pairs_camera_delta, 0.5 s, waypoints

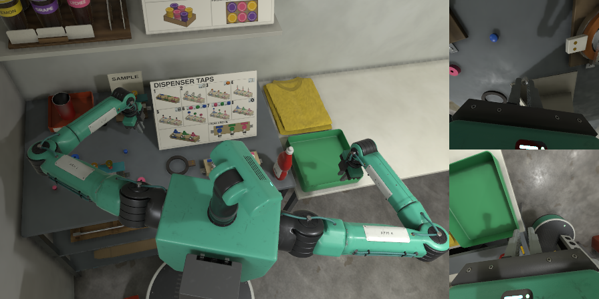R 486 110 1503, -10 52 85, 15 85 -51, 17. L -372 -92 1613, 14 54 83, 20 -84 51, 13. Base. Camera 1453, 10 -52 -85

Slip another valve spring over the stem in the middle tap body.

R: position x=+0 y=+0 z=+0 | L: position x=+93 y=+57 z=-60 rotation rx=-0.5 ry=+5.7 rz=+12.1 grip=-3 | base forward=+0 left=+0 turn_left=+0.0
